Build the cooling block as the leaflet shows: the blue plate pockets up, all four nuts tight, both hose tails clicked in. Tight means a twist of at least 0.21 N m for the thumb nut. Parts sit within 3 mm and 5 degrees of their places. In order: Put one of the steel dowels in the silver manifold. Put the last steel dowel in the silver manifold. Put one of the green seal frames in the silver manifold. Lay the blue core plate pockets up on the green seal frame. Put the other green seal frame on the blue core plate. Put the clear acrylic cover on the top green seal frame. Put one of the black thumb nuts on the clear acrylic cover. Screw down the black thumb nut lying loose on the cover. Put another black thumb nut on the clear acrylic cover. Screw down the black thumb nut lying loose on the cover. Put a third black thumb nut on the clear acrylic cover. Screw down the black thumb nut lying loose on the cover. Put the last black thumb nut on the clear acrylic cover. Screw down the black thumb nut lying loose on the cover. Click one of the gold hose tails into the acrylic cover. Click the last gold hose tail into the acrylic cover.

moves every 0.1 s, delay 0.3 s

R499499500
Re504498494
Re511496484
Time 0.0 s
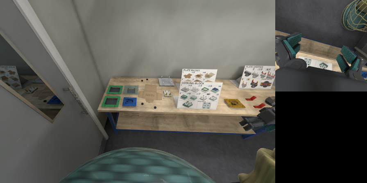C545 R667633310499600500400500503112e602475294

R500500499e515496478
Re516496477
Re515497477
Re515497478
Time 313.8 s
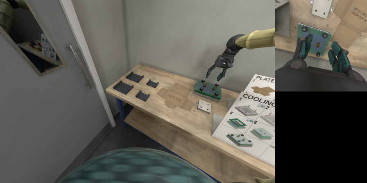C545 R639602393500600500415500553060e645499281

done
